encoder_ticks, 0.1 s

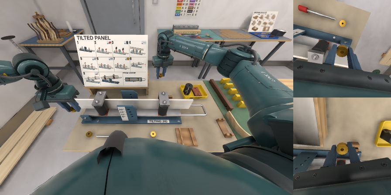R joints 86 34 -85 66 -95 90 -149, 586 -240 174, 2 0 -100, 2 -100 0, 29. L joints 107 53 -111 112 -83 79 43, 428 229 189, 1 0 -100, 23 97 0, 29. Torso joints 422. Base. Head -15 49. Camera 105 -20 547, 64 -17 -75, -26 -97 0
3021,2432,1083,2803,968,3074,358,29,3266,2646,785,3317,1099,2951,2542,29,422,0,0,2048,1878,2603

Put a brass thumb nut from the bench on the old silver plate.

3026,2484,1087,2936,981,3093,343,25,3270,2570,790,3250,1132,2947,2857,25,422,0,0,2048,1879,2602
